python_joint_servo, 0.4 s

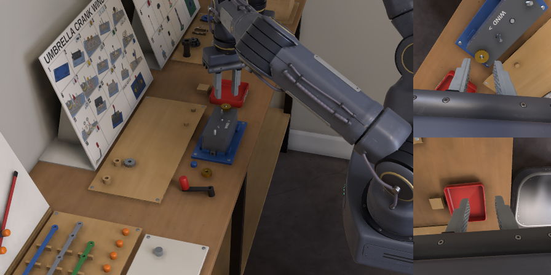R joints 19 32 5 89 -27 56 -91, 493 -353 110, 0 0 -100, -100 -3 0, 38. L joints -23 73 36 58 -51 78 -171, 502 -155 107, 0 0 -100, 80 60 0, 33. Torso joints 464. Base. Camera 147 1218 1010, 23 -77 -59, -96 -29 1
right.servo_j([0.328, 0.565, 0.096, 1.559, -0.477, 0.985, -1.591])
right.gripper.move(0.038)
left.servo_j([-0.407, 1.268, 0.629, 1.008, -0.891, 1.356, -2.982])
left.gripper.move(0.033)
torso.move(0.464)
base.move(0.000, 0.000, 0.000)

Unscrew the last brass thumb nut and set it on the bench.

left.servo_j([-0.402, 1.275, 0.637, 1.010, -0.903, 1.353, -2.983])
